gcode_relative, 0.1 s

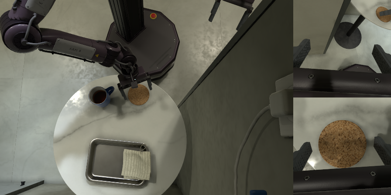R 333 -337 763, 43 -19 -88, -39 -92 0, 110. L 410 79 936, 27 -70 -66, -82 -53 22, 110. Camera 523 -452 1773, -14 12 -98, 70 71 -1

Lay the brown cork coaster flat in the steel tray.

T1 G91 G1 X1.8 Y-0.5 Z-8.2
